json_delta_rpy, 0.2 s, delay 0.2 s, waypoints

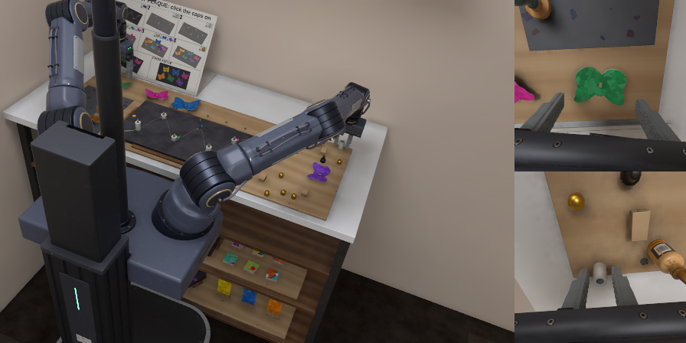R 651 -458 883, 21 0 -98, 1 100 0, 30. L 607 393 920, 0 0 -100, 14 99 1, 95. Base. Camera -795 -530 1905, 74 18 -65, 34 -93 13

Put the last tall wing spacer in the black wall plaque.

{"right": {"position": {"x": 0.2, "y": 0.2, "z": 1.0}, "rotation": {"roll": -0.2, "pitch": 0.2, "yaw": 0.0}, "grip": 0.12}, "left": {"position": {"x": -0.4, "y": 0.4, "z": 0.0}}}
